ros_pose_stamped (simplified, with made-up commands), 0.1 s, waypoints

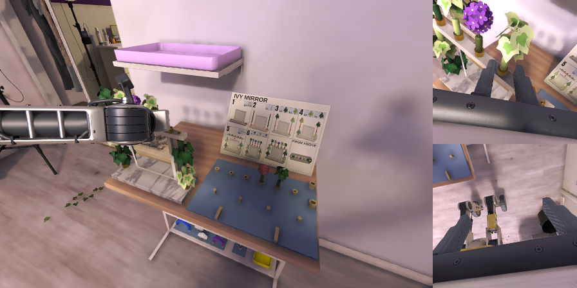R 387 -301 414, 0 0 -100, 0 -100 0, 110. L 478 361 281, 77 47 -43, 51 -86 -1, 29. Base. Head 21 35. Camera 122 32 516, 77 29 -57, 36 -93 0
right_pose: {position: {x: 0.3874, y: -0.3005, z: 0.4135}, orientation: {x: 1.000, y: 0.000, z: 0.000, w: 0.000}}
right_gripper: {position: 0.1100}
left_pose: {position: {x: 0.4779, y: 0.3607, z: 0.2812}, orientation: {x: -0.817, y: -0.222, z: -0.512, w: 0.147}}
left_gripper: {position: 0.0286}
base: {forward: 0.0000, left: 0.0000, turn_left: 0.000}
head: {pan: 0.367, tilt: 0.610}

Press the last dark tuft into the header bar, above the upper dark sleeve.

right_pose: {position: {x: 0.3880, y: -0.2999, z: 0.4132}, orientation: {x: 1.000, y: 0.000, z: 0.000, w: 0.000}}
left_pose: {position: {x: 0.4632, y: 0.3418, z: 0.2851}, orientation: {x: -0.817, y: -0.223, z: -0.511, w: 0.148}}
base: {forward: 0.0002, left: 0.0000, turn_left: 0.001}
head: {pan: 0.365, tilt: 0.610}
